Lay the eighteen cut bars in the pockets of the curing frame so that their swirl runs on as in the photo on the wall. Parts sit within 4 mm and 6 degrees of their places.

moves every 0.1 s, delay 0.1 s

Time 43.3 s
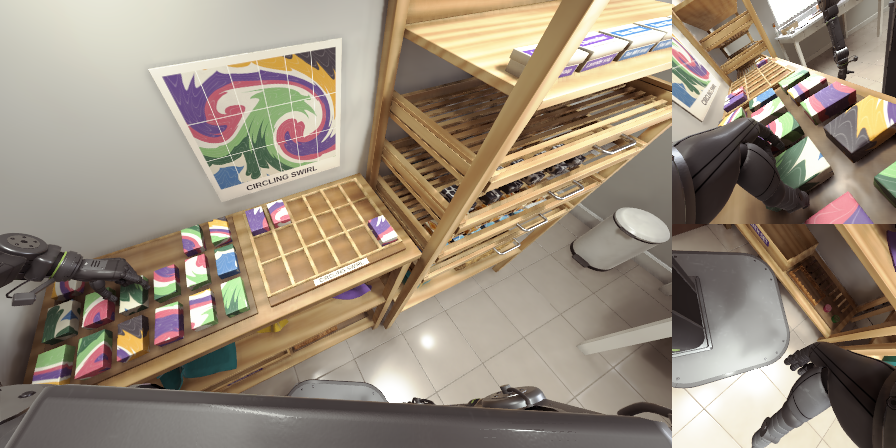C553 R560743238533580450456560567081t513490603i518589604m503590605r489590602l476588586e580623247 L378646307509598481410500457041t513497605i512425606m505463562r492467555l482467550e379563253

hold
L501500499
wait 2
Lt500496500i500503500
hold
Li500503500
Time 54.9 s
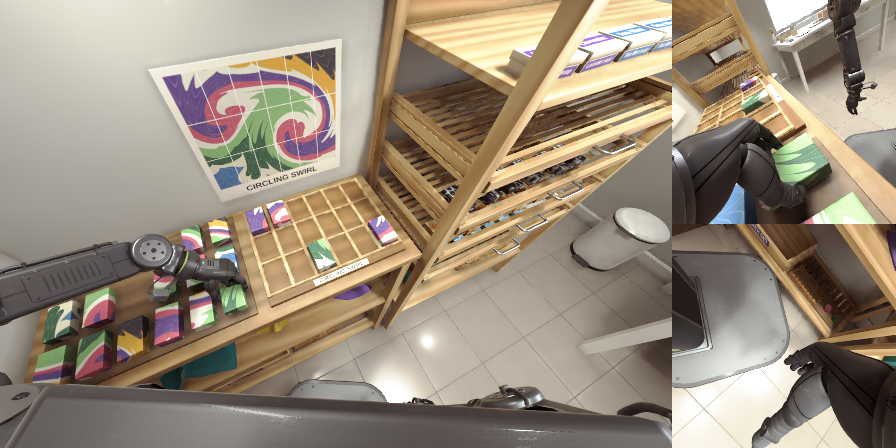C553 R560743238533580450456560567081t513490603i518589604m503590605r489590602l476588586e579623246 L442644307512596475409500458030t513491604i512432605m505463558r492466552l483467547e381567256

L533463538m500500497r500500498l500500498e511510529
L544477550499499500500e521521545
L551489559m500500498r500500498l500500498
L554495563
L556497563m500499498r500499498l500499498
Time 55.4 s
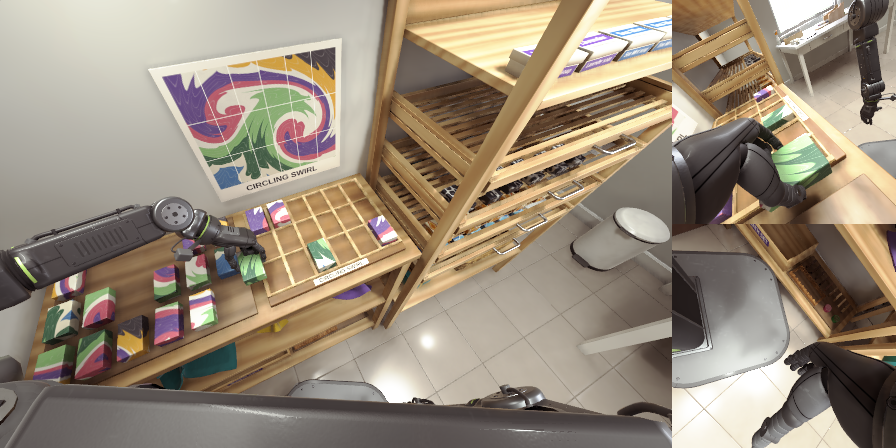C553 R560743238533580450456560567081t513490603i518589604m503590605r489590602l476588586e579623247 L455633324512596474409500458030t513491604i512432605m505463554r492467550l482467545e385570267

L556498563501499500500
L556500562
L555502561
L549511554t500484498i502517497r500499499l500499499
L541521544
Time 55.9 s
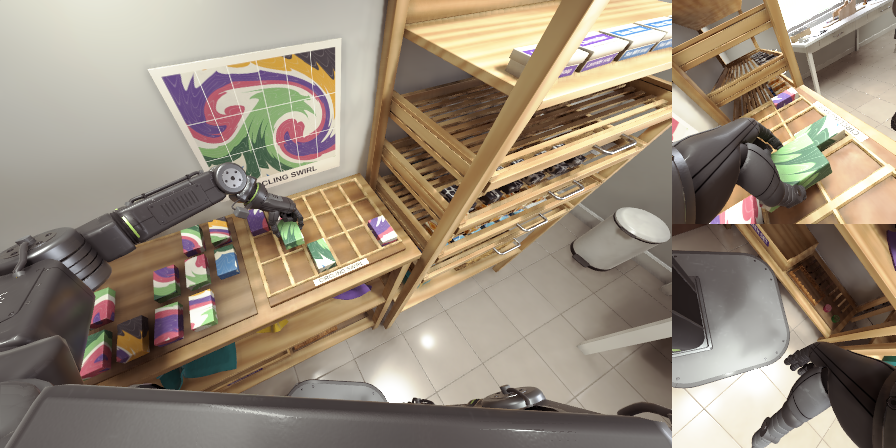C553 R560743238533580450456560567081t513490603i518589604m503590605r489590602l476588586e579623246 L475633348512596474410500457031t512491604i512432605m505462553r492466548l482466543e404580289

L527530528
L514533514
L505526505i502516498r499499500
hold
hold
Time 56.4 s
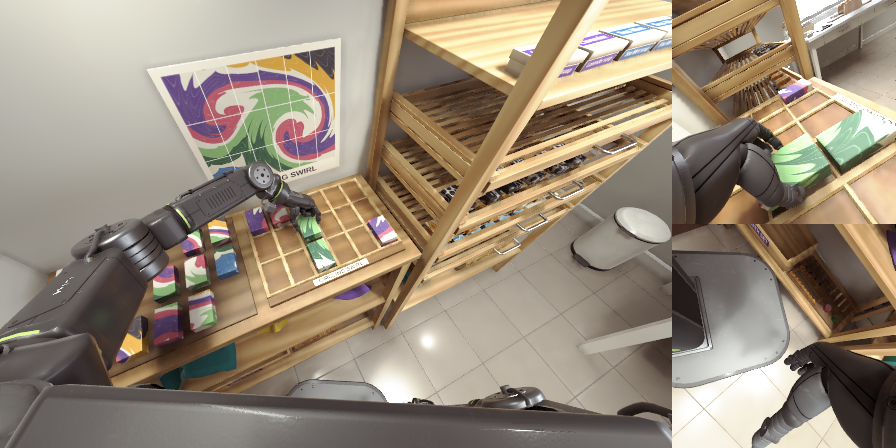C553 R560743238533580450456560567081t513490603i518589604m503590605r489590602l476588586e579623246 L484643358512596474410500457031t512491604i512433605m505462553r492464547l482465542e420585298

hold
hold
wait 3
L499499498
hold
hold
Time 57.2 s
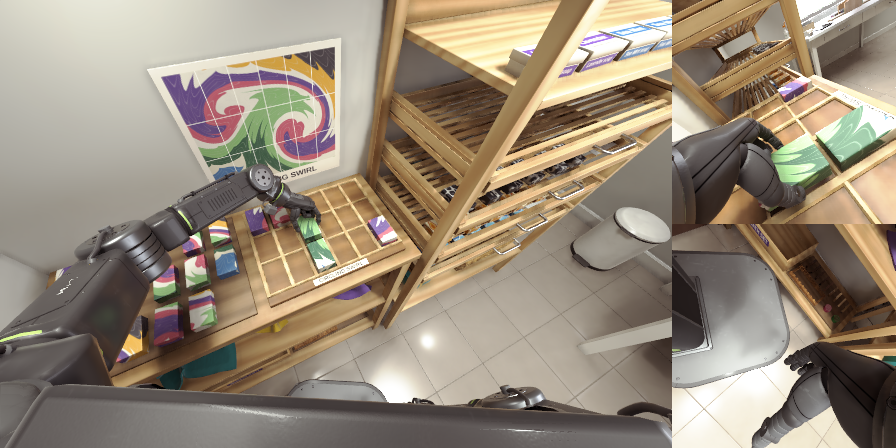C553 R560743238533580450456560567081t513490603i518589604m503590605r489590602l476588586e579623246 L483645358512596475410500457031t512491604i513432605m505462553r491464547l482465542e421586298

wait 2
L500499499500499500500
L501500499500498500500t502484498e499497501
L501502499
L500504499
L500506499
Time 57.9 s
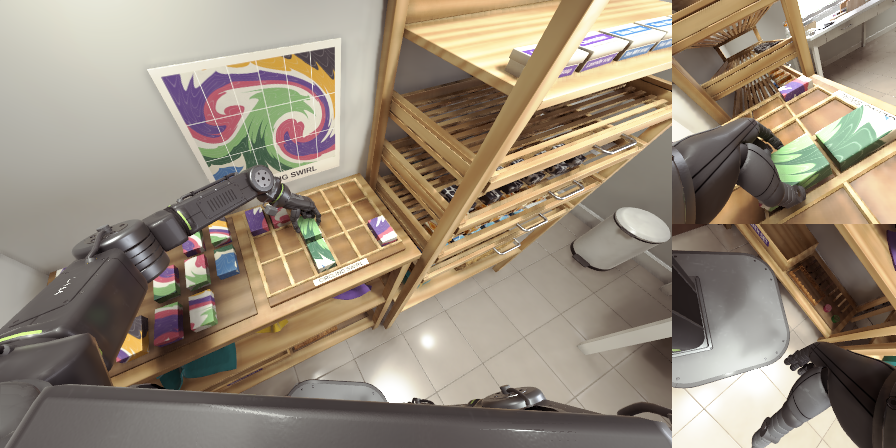C553 R560743238533580450456560567081t513490603i518589604m503590605r489590602l476588586e579623246 L484645358512596475410500456031t512491604i513432605m505462553r491464547l482465542e421586298

L500506499
L500505499
hold
hold
hold
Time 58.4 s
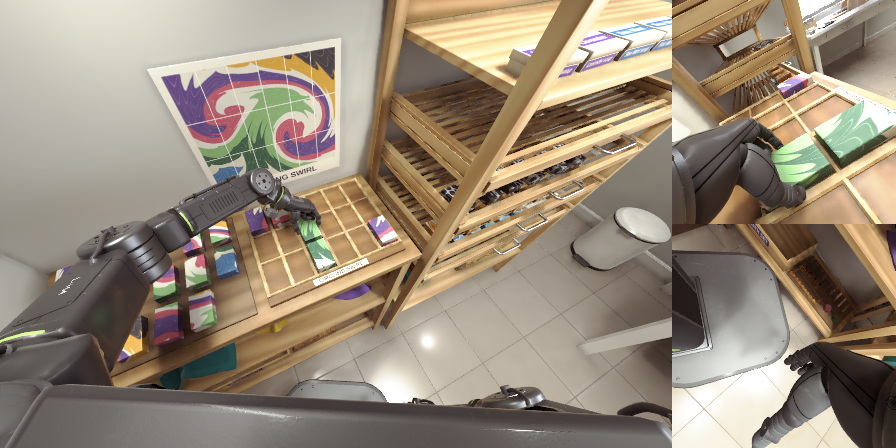C553 R560743238533580450456560567081t513490603i518589604m503590605r489590602l476588586e579623246 L483647358513596475410500455031t512491604i513433605m505462553r491464547l482465542e421587298

Lt501488499i501511499
Lt500497500i500503500
Lt500501500i500499500
Lt500501500i500499500
Lt500502500i500498500
hold
L500496498
L498483497i500499500m500501502r500500501l500500501
L491470495t500499500m500501506r500501504l500502504
L473464487m500502506r500501503l500501503
L453468477m500500505r500502503
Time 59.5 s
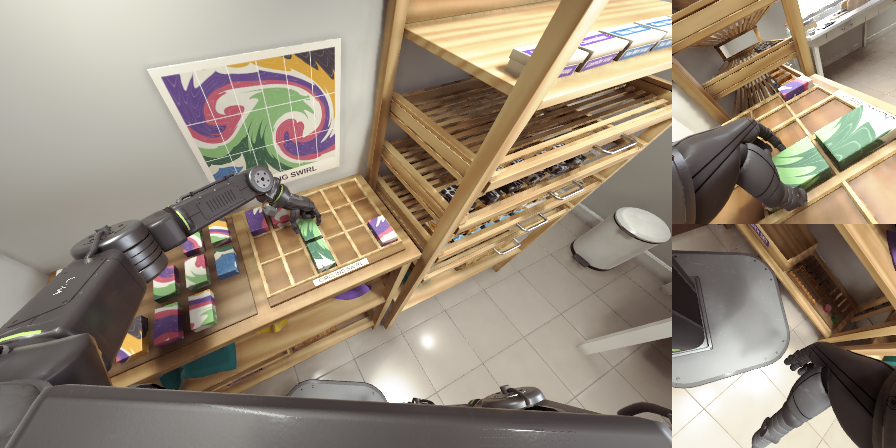C553 R560743238533580450456560567081t513490603i518589604m503590605r489590602l476588586e579623246 L483644357512596475410500455035t512494604i513429606m505463555r491465549l482466544e419585298

L435478468m500500504r500502503l501501503
L424488463e442483458
L419495460r500500502
L417498460t501500500r500500502l500500501
L417499459m500500501l500500502
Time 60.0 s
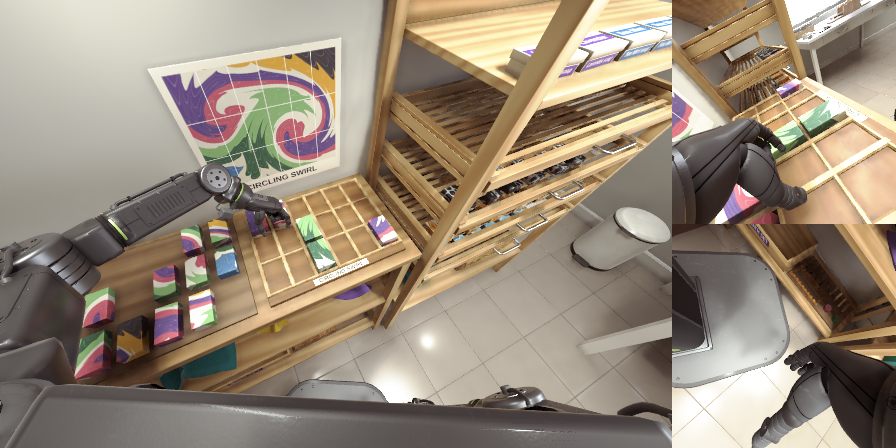C553 R560743238533580450456560567081t513490603i518589604m503590605r489590602l476588586e579623246 L460635347512596476411500455034t512493604i513429606m505464562r491467553l482467548e399579285

L416499459
L416499459r500499501
L416499459
L417499460
L418499460
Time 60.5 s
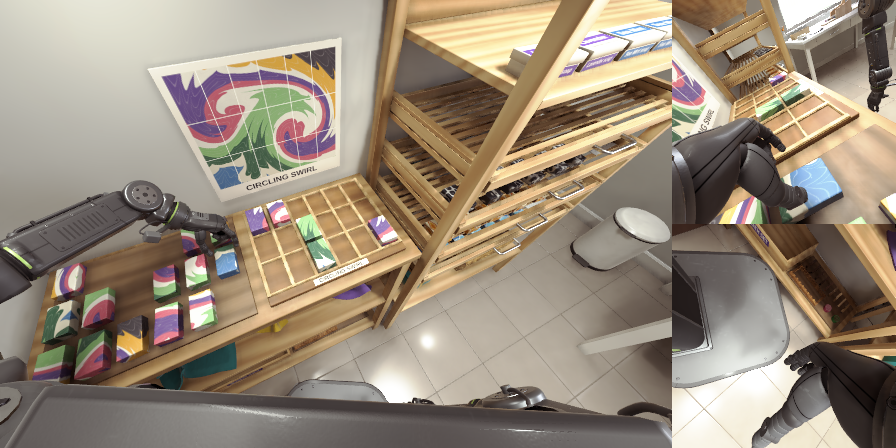C553 R560743238533580450456560567081t513490603i518589604m503590605r489590602l476588586e580623246 L428635331513596476411500455034t513493605i513429606m505464562r491466555l482467550e385571266

L423502463
L432507467
L448514474
L465520482
L481517489
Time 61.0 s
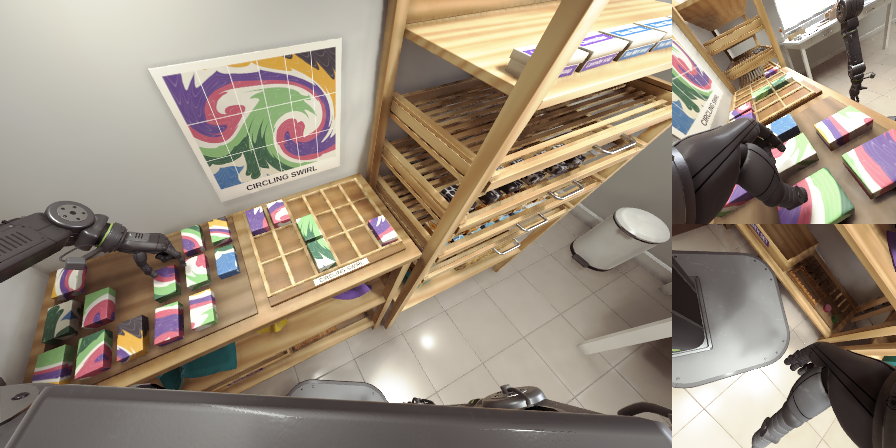C553 R560743239533580450456560567081t513490603i518589604m503590605r489590602l476588586e580623247 L400637318513596475411501455034t513493605i513429606m505464562r491466555l482467550e380563255

hold
hold
L500500499500500501500
L500499499
hold
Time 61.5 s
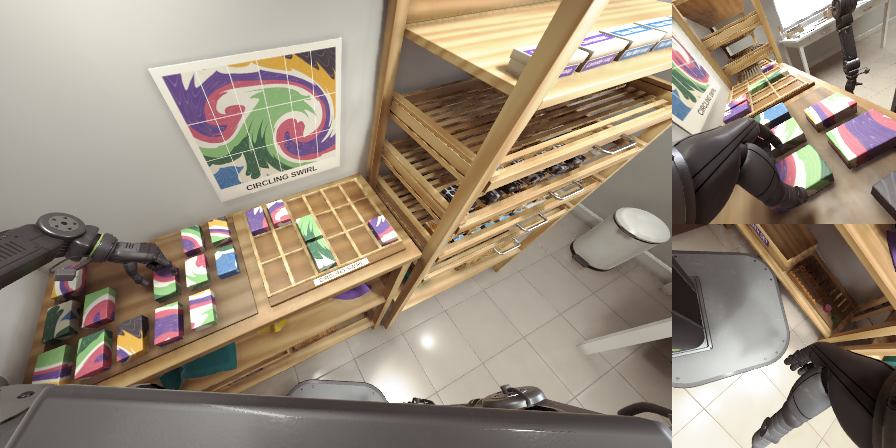C553 R560743238533580450456560567081t513490603i518589604m503590605r489590602l476588586e580623247 L395642315512596475410500455034t513493605i513429606m505464562r491466555l482467550e380565255

L501500499t500504500i500496500
L501506499500501500500
L502513499500502500500e503505508
L502518499e504509510
L501518500e505509507
L501513499
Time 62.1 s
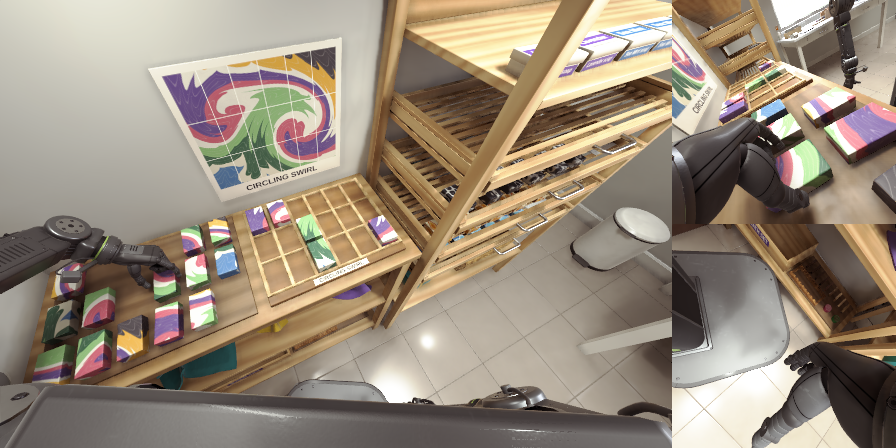C553 R560743238533580450456560567081t513490603i518589604m503590605r489590602l476588586e580623247 L395646315512596475410500457040t513496605i513425606m505464562r491466555l482467550e381566256

hold
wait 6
L501499500
hold
hold
L501499499
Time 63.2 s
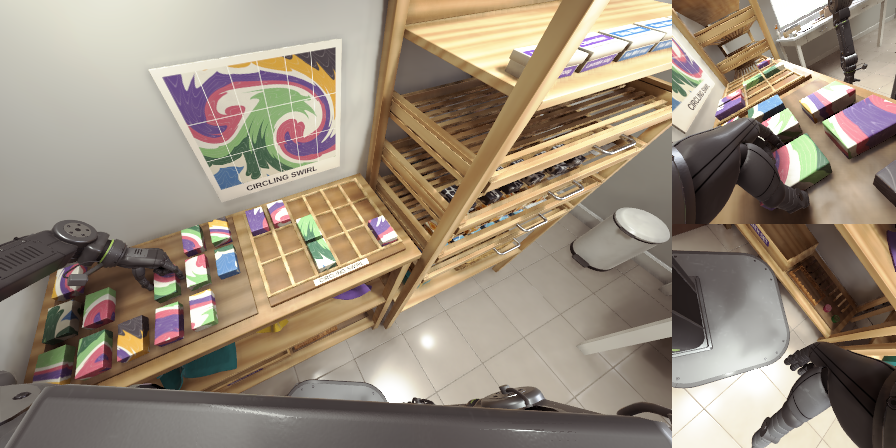C553 R560743238533580450456560567081t513490603i518589604m503590605r489590602l476588586e579623246 L395649315512596475410500457040t513497605i513425606m505464562r491466555l482467550e381568258

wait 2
Lt500497500i500502500
Lt500495500i500504500
Lt500495500
Lt500496500i500504500
Lt500497500i500504500
Lt500497500i500504500
Lt500499500i500502500
Lt501493500i501508500m500500498r500500499l500500499
Lt501487499i501513499m500500497r500500497l501500498
Lt500485498i501514498
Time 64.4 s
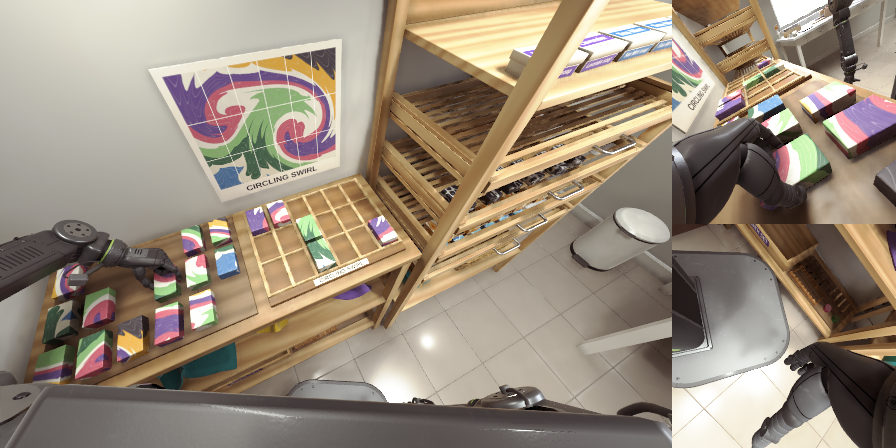C553 R560743238533580450456560567081t513490603i518589604m503590605r489590602l476588586e579623246 L395649315512596475410500457032t513491605i513431606m505464562r491466555l482467550e381568258

L501495499t500483498i501515498m500500497l501499498
L502481498i501516498m500500497r500500498l501500498
L506465500t501484498r500500498l500500498
L522455508m500500497r500500498l500500498
L542455518
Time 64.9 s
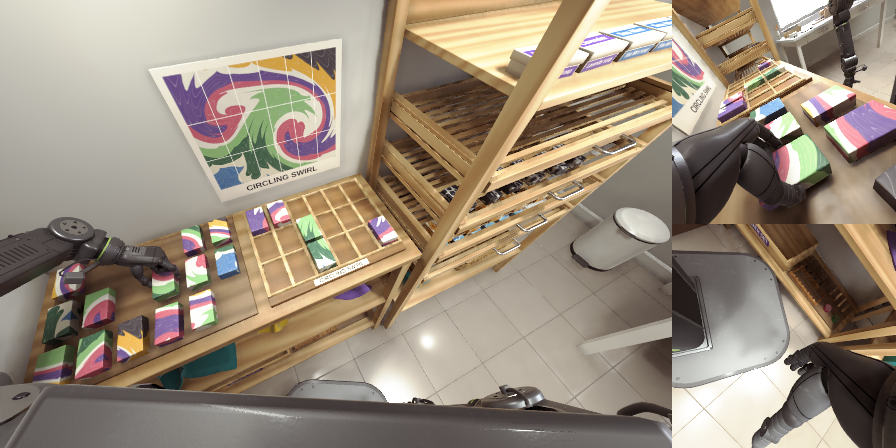C553 R560743238533580450456560567081t513490603i518589604m503590605r489590602l476588586e579623246 L396645315512596475410500457030t512490605i512432605m505464557r492466551l483467547e381566256

L562467528m500500497r500500498l500500498
L575481534
L583491538
L587496540m500499499r500499498l500499499e521525540
L588498540
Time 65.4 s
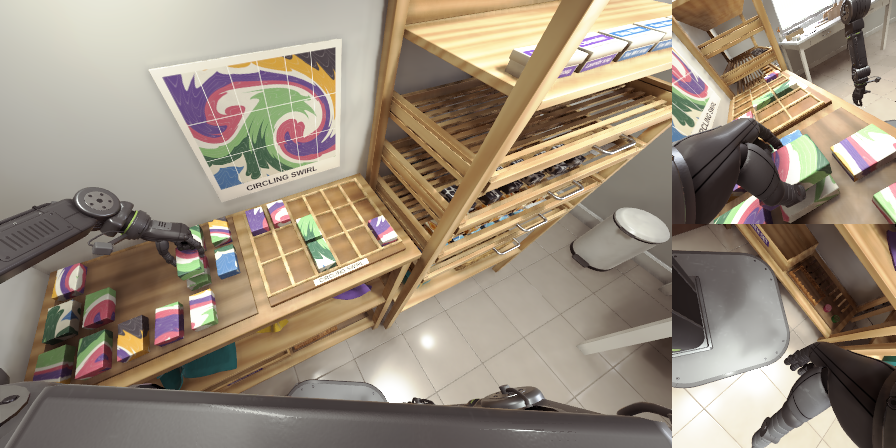C553 R560743238533580450456560567081t513490603i518589604m503590605r489590602l476588586e579623247 L417633325511596474410499457030t512490605i512432605m505464554r492466549l482467544e382566261

L587500539
L580509535
L568518530
L546529520
L526533510
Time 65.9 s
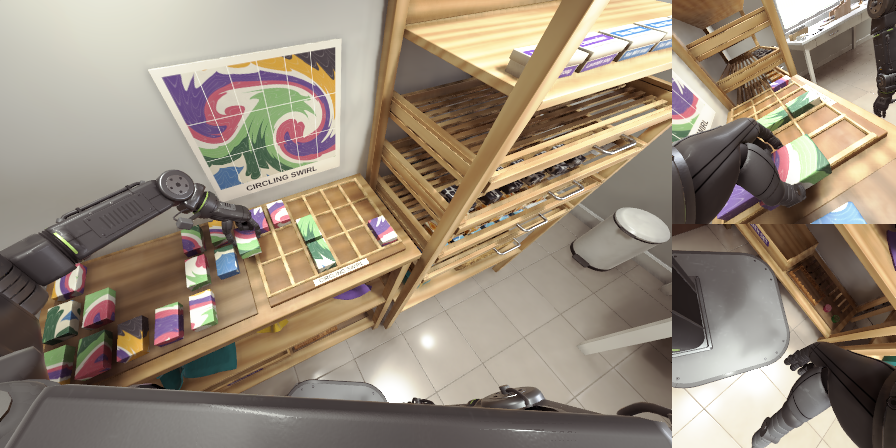C553 R560743238533580450456560567081t513490603i518589604m503590605r489590602l476588586e579623246 L448636341512596474410499457030t512490605i512432605m505463553r492465548l482466543e393577278

L511527503
hold
hold
hold
hold
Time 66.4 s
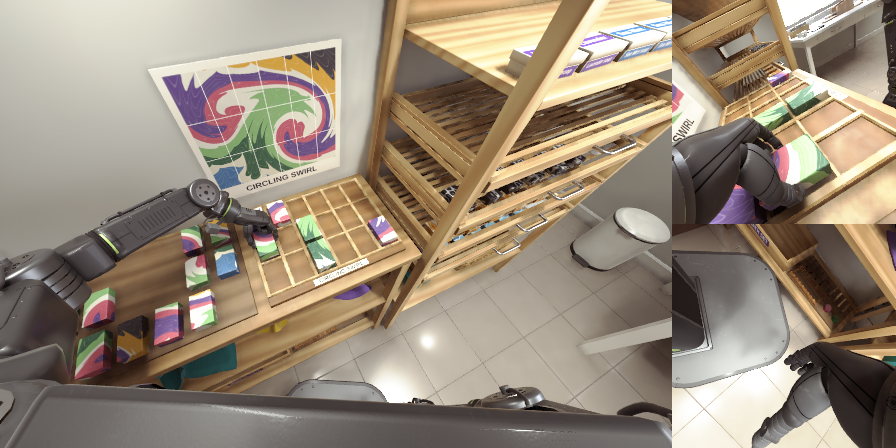C553 R560743238533580450456560567081t513490603i518589604m503590605r489590602l476588586e579623246 L455644344512596475410500457030t512490605i512432605m505463553r492465548l482466543e399583282

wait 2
L500500499500499500500
L499501499
L499503499
L500504499
L500505499
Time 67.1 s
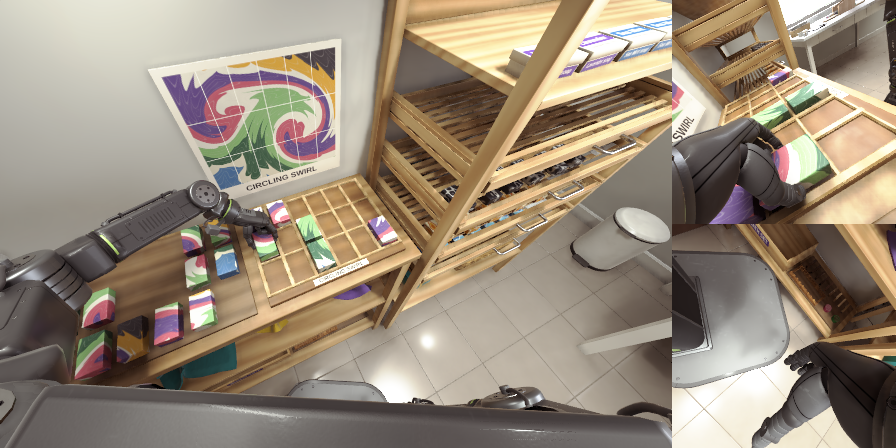C553 R560743238533580450456560567081t513490603i518589604m503590605r489590602l476588586e579623246 L454645344512596475410500456030t512490605i512432605m505463553r492465548l482466543e399583282

L501506499
hold
hold
hold
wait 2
L500500499
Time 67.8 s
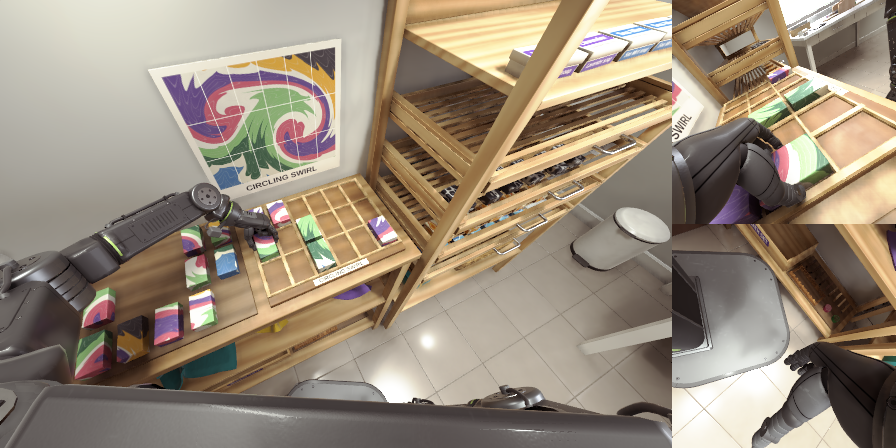C553 R560743238533580450456560567081t513490603i518589604m503590605r489590602l476588586e579623246 L454647344512596475410500456030t512490605i512432605m505463553r492465548l482466543e400584282

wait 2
L500501499t501489499i501510499r500499500l500499500
Lt500498500i500502500r500499500l500499500
Lt500501500i500499500r500501500l500501500
Lt500502500i500499500r500501500l500501500
L500496498t500502500i500499500
L499482498i500499500e493489500
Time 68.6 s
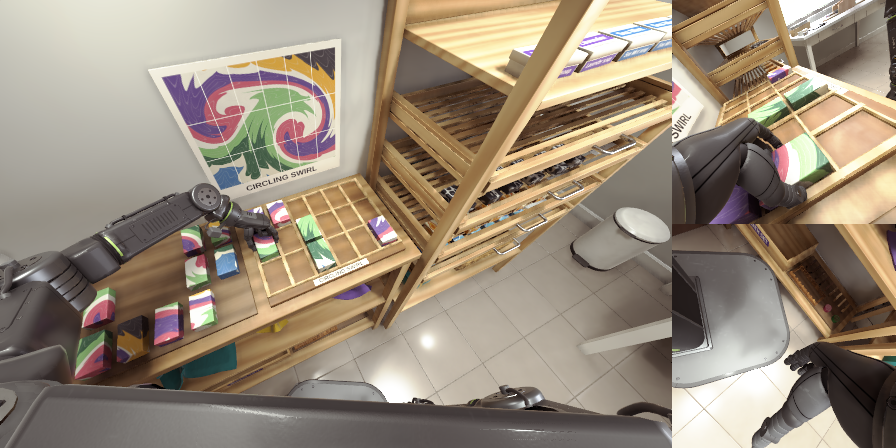C553 R560743238533580450456560567081t513490603i518589604m503590605r489590602l476588586e579623246 L454648344512596475410500456033t513492605i512430605m505463553r492466548l481466543e400584282

L492470496
L474464490502500501500
L455468484503500501500
L437478478504500502500m500501504r500500502l501501502
L427488473504500502500m500500505r500499504l501501504
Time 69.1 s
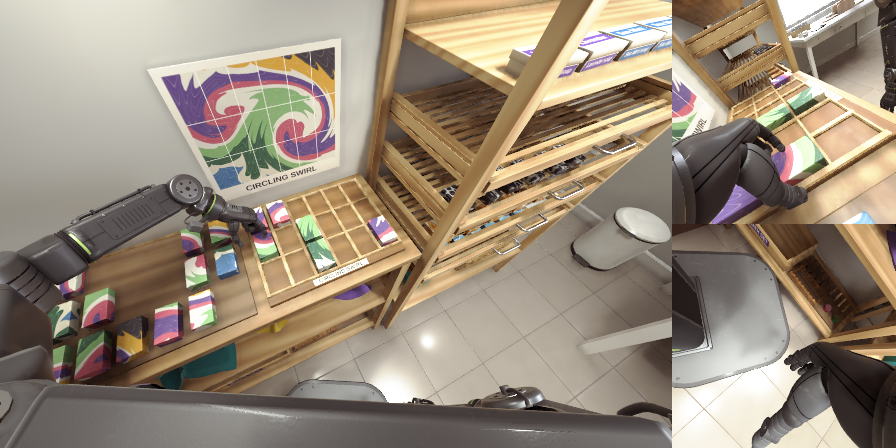C553 R560743238533580450456560567081t513490603i518589604m503590605r489590602l476588586e579623246 L446638341511597477410500456035t513493605i512428605m505463553r492466548l481466543e393578278

L422494470504500502500m500500505r500500504
L420497469504499502500i501500500m500500505
L420498467504499502500m500500504r500500502l500500501
L421499465504499503500m500500503r500500502l500500501
L422499463504500503500l500500501
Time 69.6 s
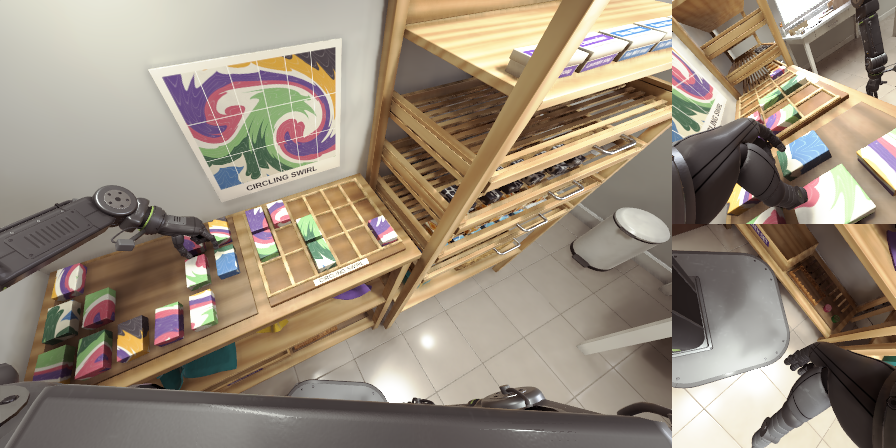C553 R560743238533580450456560567081t513490603i518589604m503590605r489590602l476588586e579623246 L416636330509598483411500455035t513493605i513429605m505463561r492466553l482467547e383569262

L423498461504500503500m500500501r500500502l500500501
L425498459504500503500l500500501
L426498457504500503500l500500502
L427498456504500503500
L429499456505500503500
